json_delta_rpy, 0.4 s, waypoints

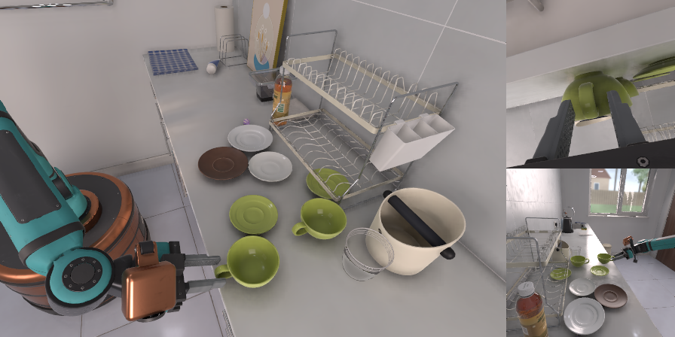R 902 -150 895, 69 58 -43, -63 77 1, 37. Camera 1044 -343 1388, -25 69 -68, 93 37 2

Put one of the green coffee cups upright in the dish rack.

{"arm": {"position": {"x": 6.9, "y": 5.4, "z": -9.8}, "rotation": {"roll": -7.4, "pitch": 8.4, "yaw": -0.5}}}
